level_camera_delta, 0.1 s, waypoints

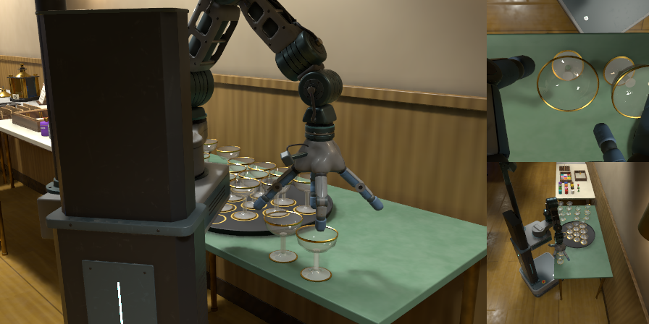R 150 382 1014, 0 100 0, 5 0 100, 104, tips 0 -62 157, 124 0 138, 0 61 157, -124 0 138. Base. Camera 1227, 0 26 97, 100 2 0

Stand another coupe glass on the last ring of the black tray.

R500509501500499500501t500500500i500500500m500500500r500500500 B500500500
